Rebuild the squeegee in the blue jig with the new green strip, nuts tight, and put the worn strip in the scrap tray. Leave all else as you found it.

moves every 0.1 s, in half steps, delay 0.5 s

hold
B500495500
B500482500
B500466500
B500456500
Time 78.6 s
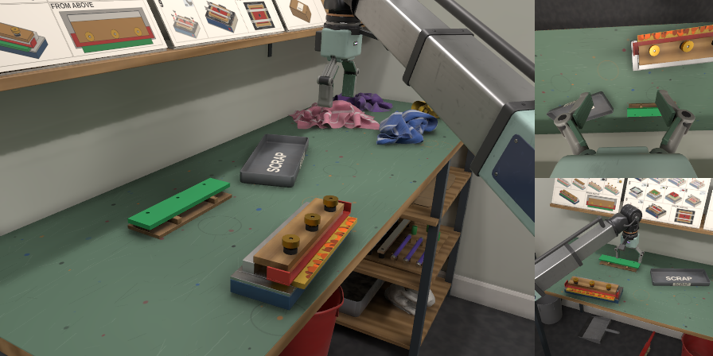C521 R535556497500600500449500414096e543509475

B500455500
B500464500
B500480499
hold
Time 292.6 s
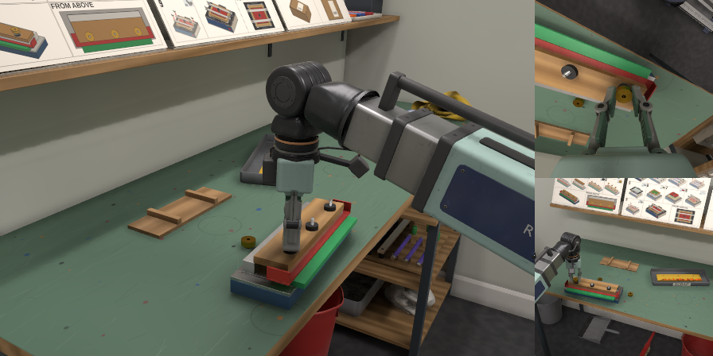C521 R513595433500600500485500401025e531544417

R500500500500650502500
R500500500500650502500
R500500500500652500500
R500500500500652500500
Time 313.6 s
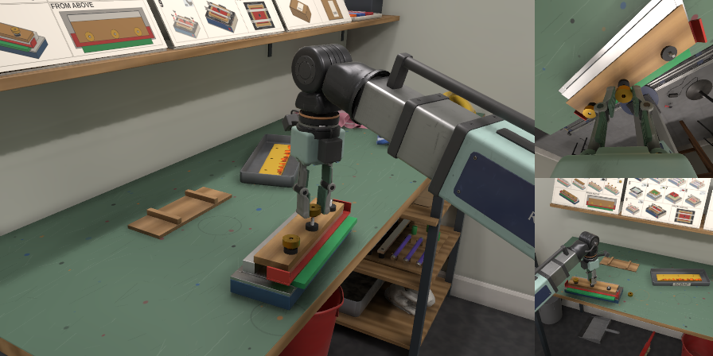C521 R522591453500600500588500547026e538540435

R500512500
R500510500
R500508500
hold
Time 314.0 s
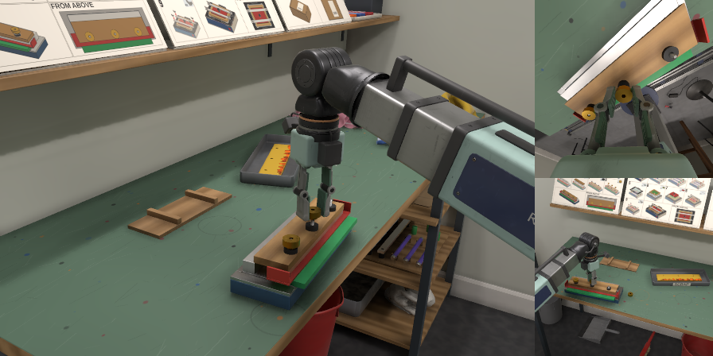C521 R522592453500600500588500547026e538541435

hold
R500500500500530500500
R500500500500562500500
R500500500500600500500
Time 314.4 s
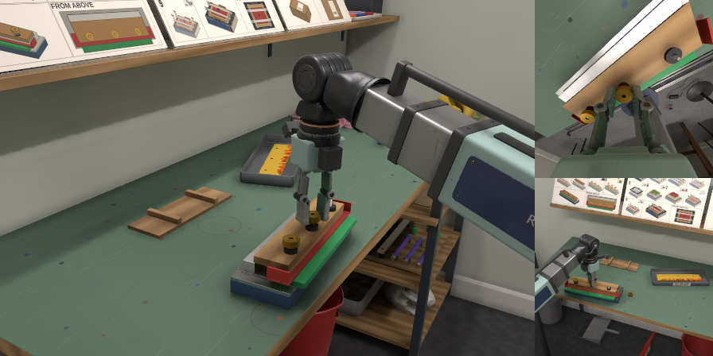C521 R522594453500600500588500547026e538543435

R500500500500624500500
R500500500498640500500
R500500500498646500500
R500500500498648500500
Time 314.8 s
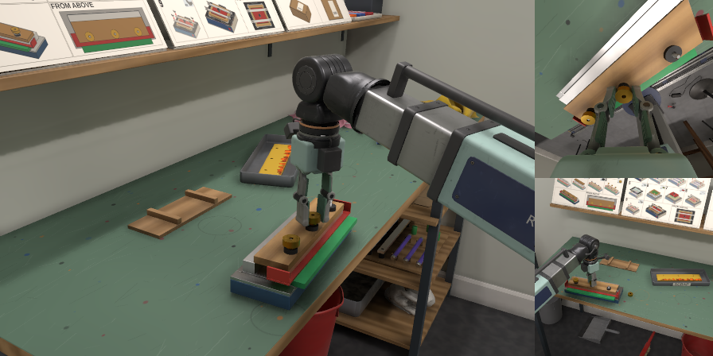C521 R522594453500600500590500544026e538544435

R500500500500650500500
R498500500500650500500
R498500500500650500500
R498498500500648500500
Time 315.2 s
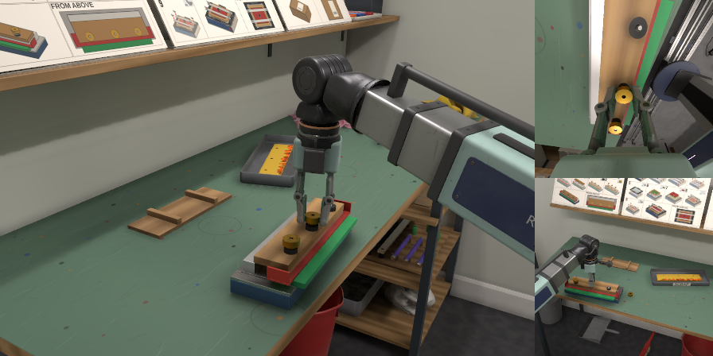C521 R522594453500600500595500468025e538544435

R498498500500648500500
R498498500500648500500
R498498502500648500500
R498498502500650500500
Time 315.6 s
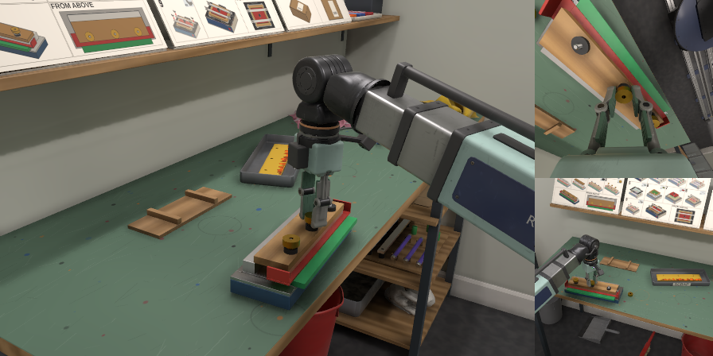C521 R523595453500600500545500411025e538544435

R498498502500650500500
R498498502500650500500
R500498502500648502500
R500498502500648502500
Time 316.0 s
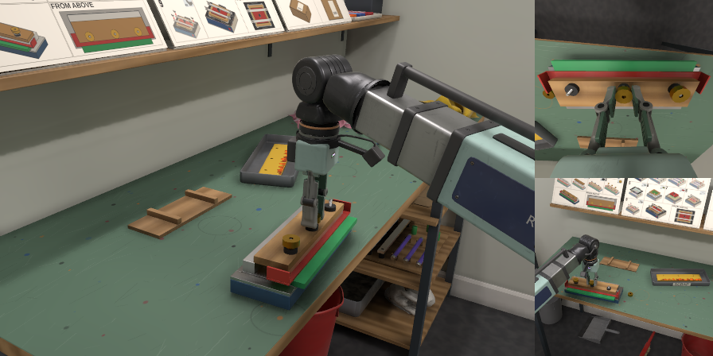C521 R522595453500600500450500413025e538544434

R500498502500648500500
R500498502500650500500
R500498502500650500500
R500498502500650500500
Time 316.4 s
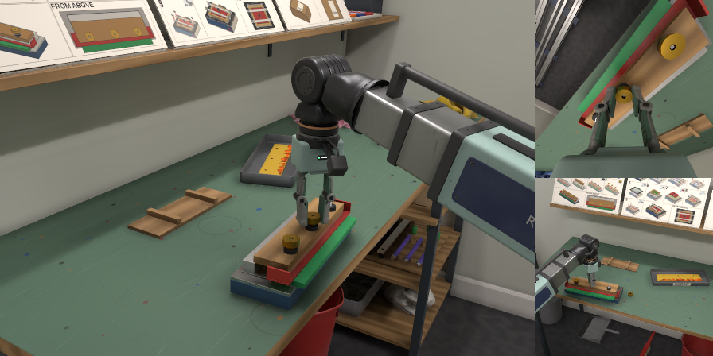C521 R522595453500600500401500484025e538544435

R500498502500648500500
R502498502500648500500
R502498502500646500500
R502498500500630500500
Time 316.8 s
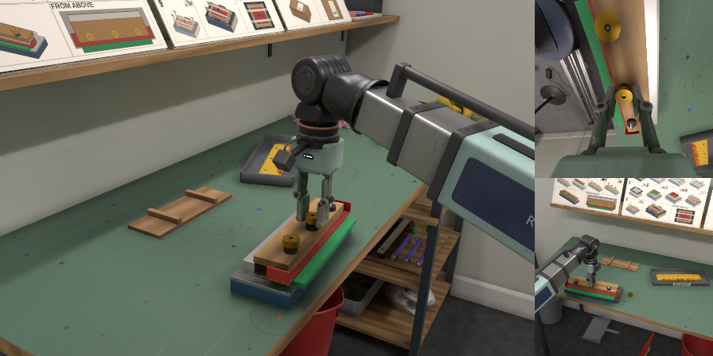C521 R522595453500600500425500566025e538544435

R502498500500606500500
R502498500500568500500
hold
hold
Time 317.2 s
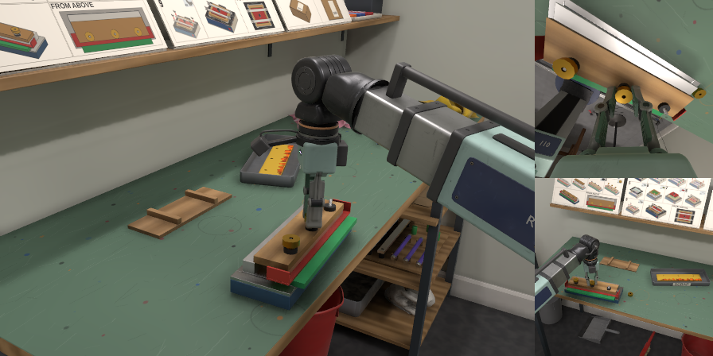C521 R522595453500600500503500600025e538544435

hold
hold
R502498500500450500512
R502498500500402500500
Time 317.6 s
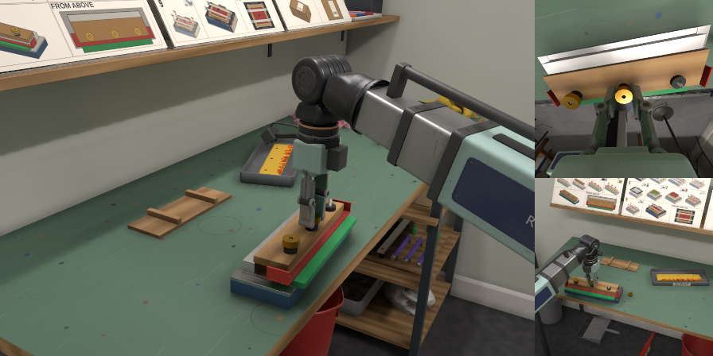C521 R522595453500600500557500582025e538544435

R502498500500364500500
R500498500500352500500
R498500500500350500500
R500500500500350500500
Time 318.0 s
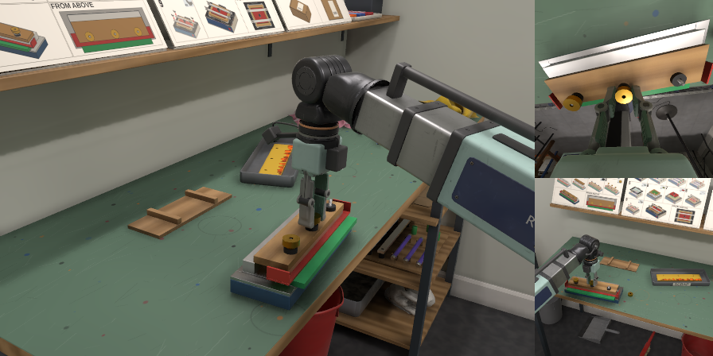C521 R522595453500600500558500582025e538544435

R500500500500350500500
R500500500500350500500
R500500500500350500500
R500500500500350500500
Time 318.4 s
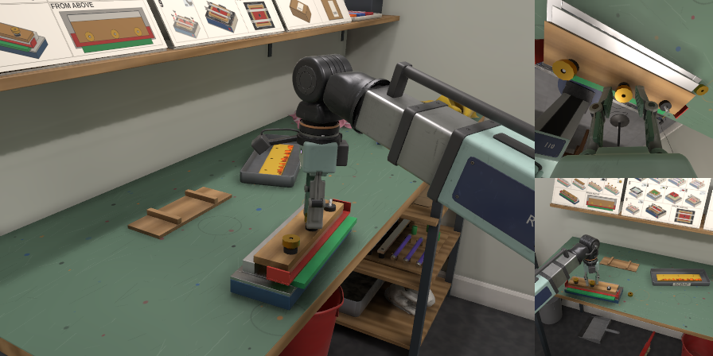C521 R522594453500600500485500599037e538544435

R500500500500350500500
R500500500500350500500
R500500500500350500500
R500500500500350500500
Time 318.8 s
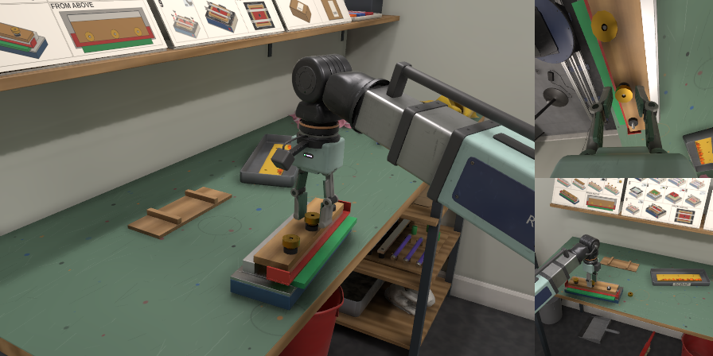C521 R522594453500600500420500560037e538544435

R500500500500350500500
R500500500500350500500
R500500500500350500500
R500500500500350500500
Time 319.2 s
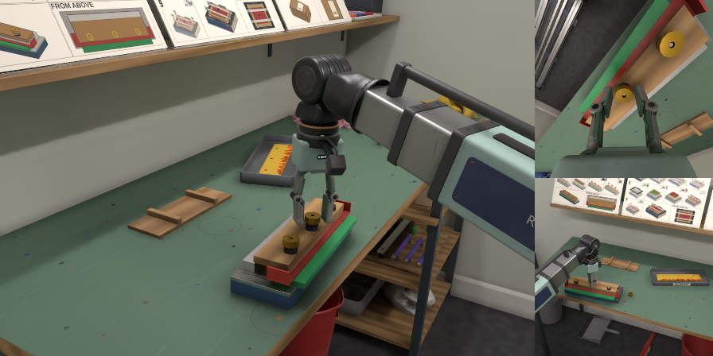C521 R522594453500600500406500465037e538544435

R500500500500350500500
R500500500500350500500
R500500500500350500500
R500500500500358502500
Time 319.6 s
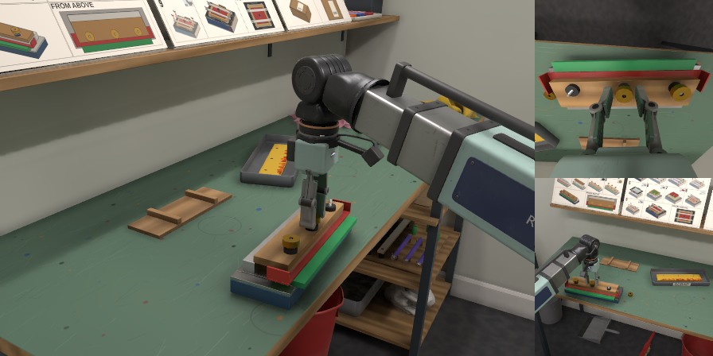C521 R522594453500600500469500405037e538544435

R500500500500398502500
R500500500500454500484
R500500500500530500500
R500500500500592500500
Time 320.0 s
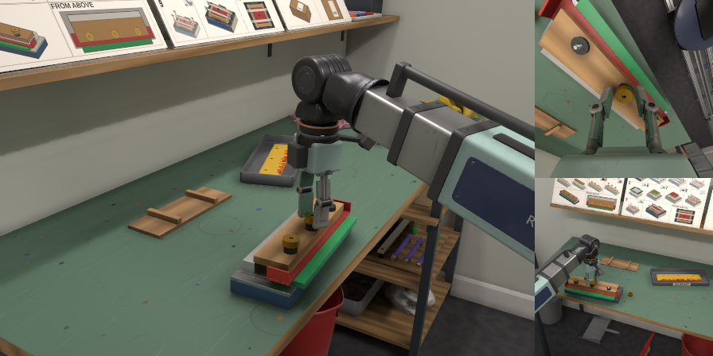C521 R522594453500600500545500410037e538544435

R500500500500632500500
R500500500500646500500
R500500500500650500500
R500500500500650500495
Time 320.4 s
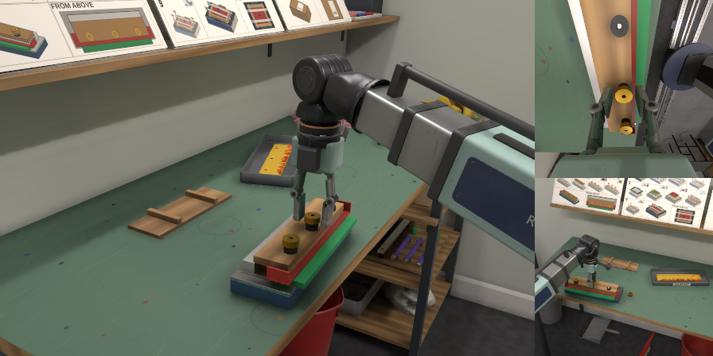C521 R522594453500600500589500454035e538544435

R500500500500650500500
R500500500500650500500
R500500500500650500500
R500500500498650500500
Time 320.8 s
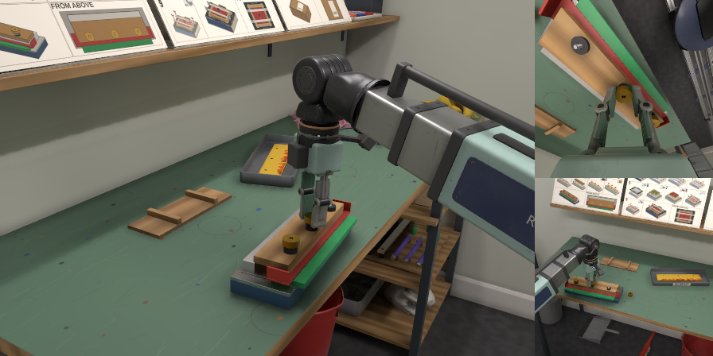C521 R522594453500600500535500406025e538544435

R500500500498650500500
R500500500498650500500
R500500502500650500500
R500500502500650500500
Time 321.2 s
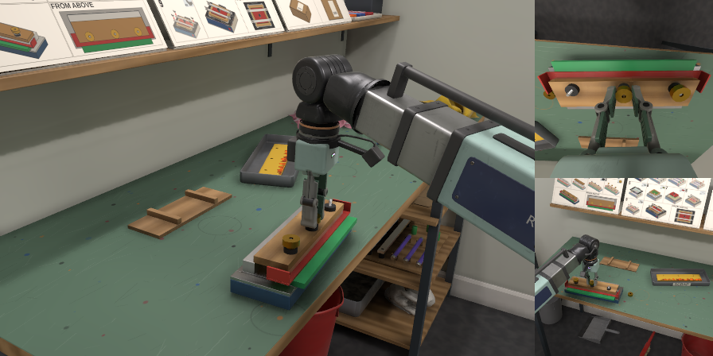C521 R522595453500600500459500409025e538544435

R500500502500652500500
R500500502500652500500
R500500502500650500500
R500500502500650500500
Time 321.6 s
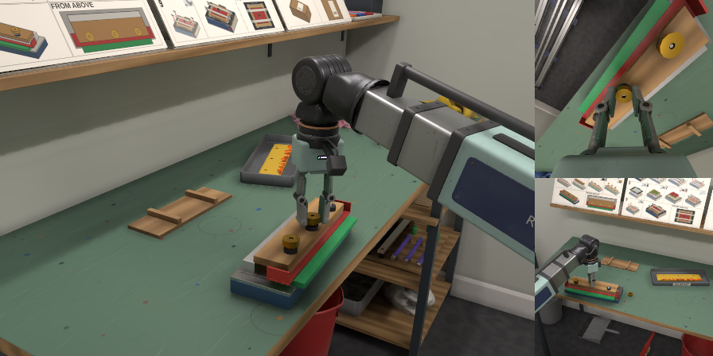C521 R522595453500600500401500485025e538544435

R500500500500650500500
R500500500500650500500
R500500500500650500500
R500500500500642500500
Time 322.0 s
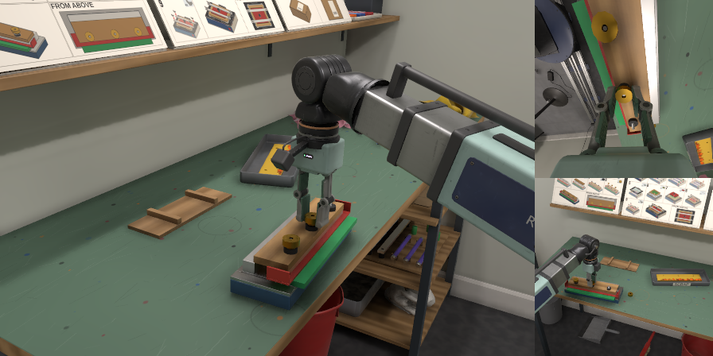C521 R522595453500600500427500568025e538544435

R500500500500602500500
R500500500500554500500
hold
hold
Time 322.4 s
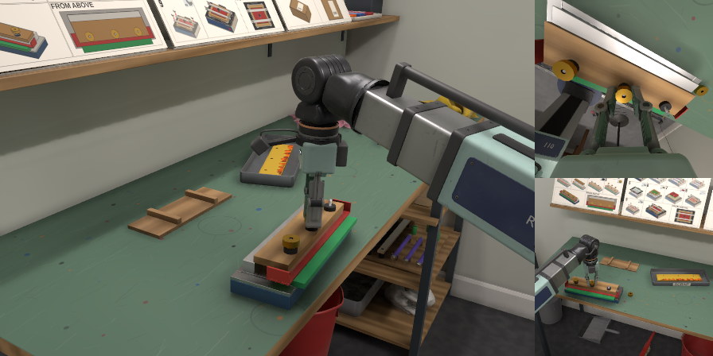C521 R522595453500600500507500600025e538544435

hold
hold
R500500500500450500512
R500500500500402500500
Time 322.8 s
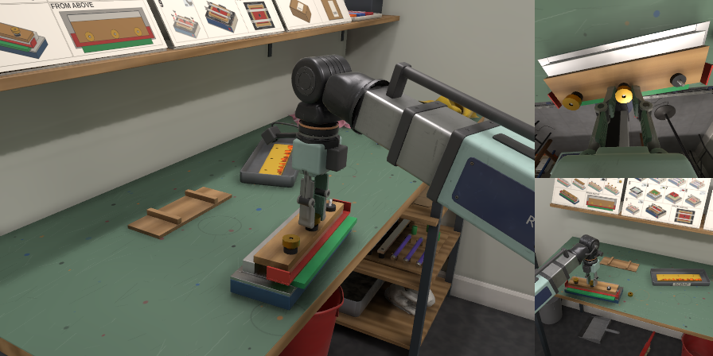C521 R522595453500600500558500581025e538544435

R500500500500364500500
R500500500500354500500
R500500500500350500500
R500500500500350500500
R500500500500350500500
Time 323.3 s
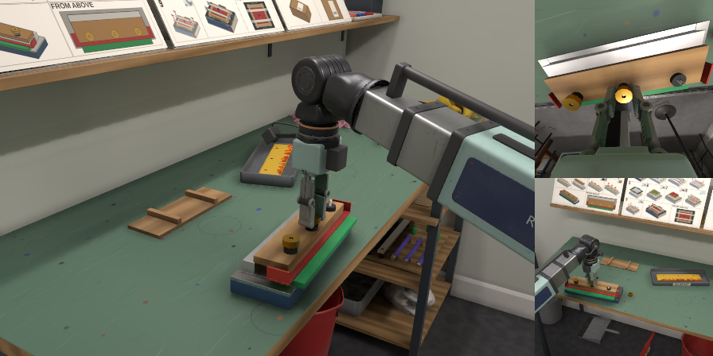C521 R522595453500600500558500582025e538544435

R500500500500350500500
R500500500500350500500
R500500500500350500500
R500500500500350500500
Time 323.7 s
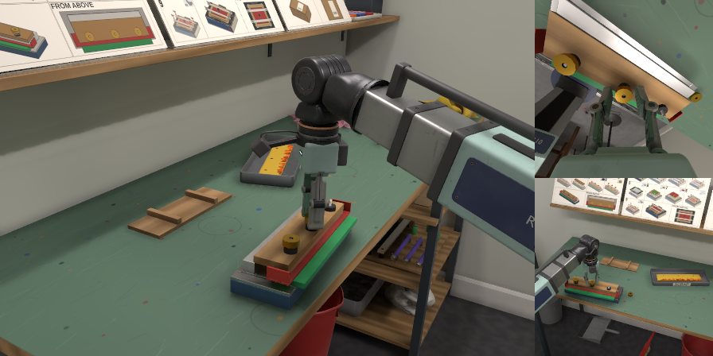C521 R522595453500600500474500597037e538544435

R500500500500350500500
R500500500500350500500
R500500500500350500500
R500500500500350500500
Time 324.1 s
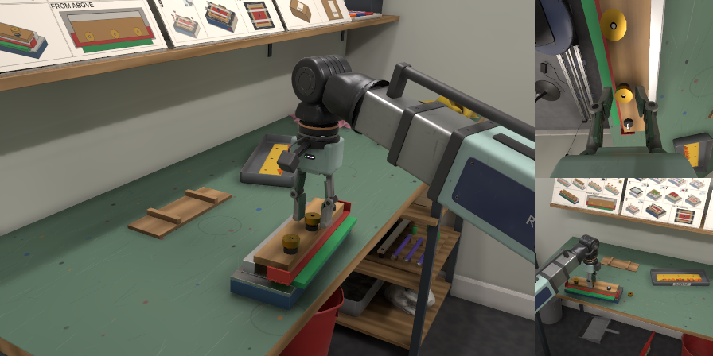C521 R522595453500600500409500540037e538544435

R500500500500350500500
R500500500500350500500
R500500500500350500500
R500500500502350500500
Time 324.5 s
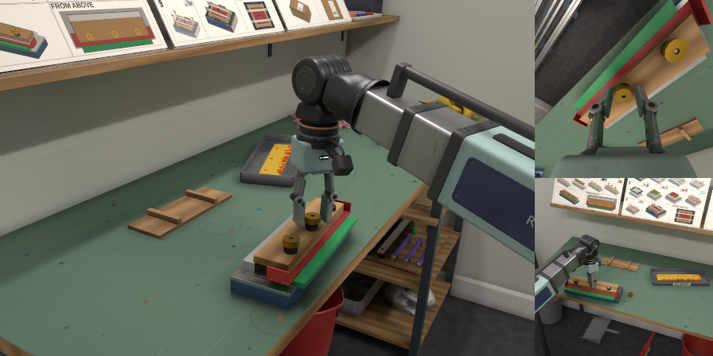C521 R522595453500600500407500464037e538544435

R500500500502350500500
R500500500500350500500
R500500500500358500500
R500500500500400500500
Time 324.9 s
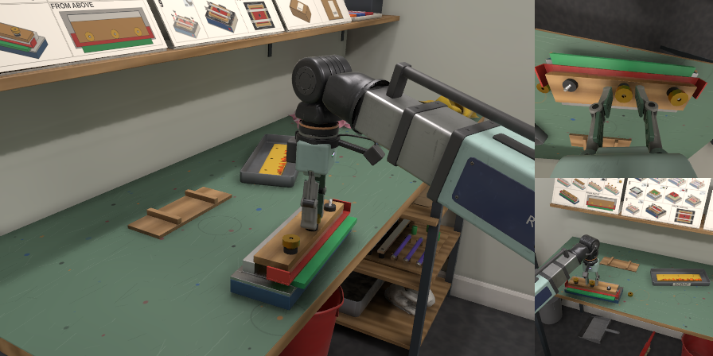C521 R522595453500600500480500402037e538544435

R500500500500454500484
R500500500500530500500
R500500500500592500500
R500500500500632500500
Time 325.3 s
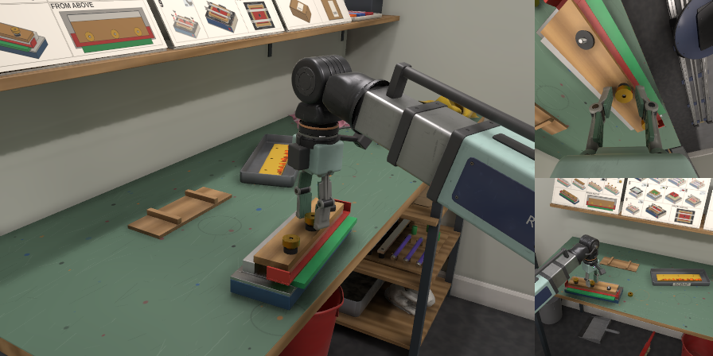C521 R522595453500600500563500423037e538544435

R500500500500646500500
R500500500500650500500
R500500500500650500494
R500500500500650500500
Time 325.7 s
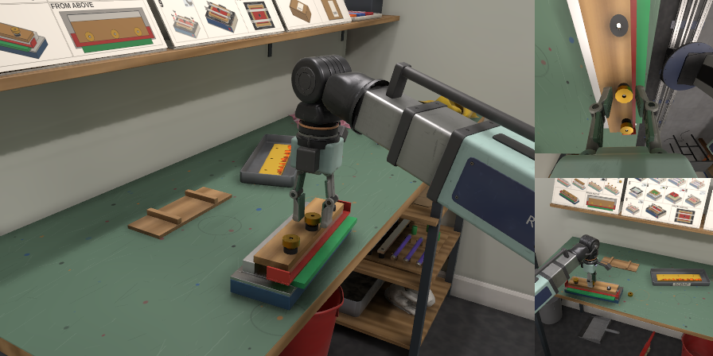C521 R522595453500600500587500451035e538544435

R500500500500650500500
R500500500500650500500
R500500500500650500500
R500500500500650500500
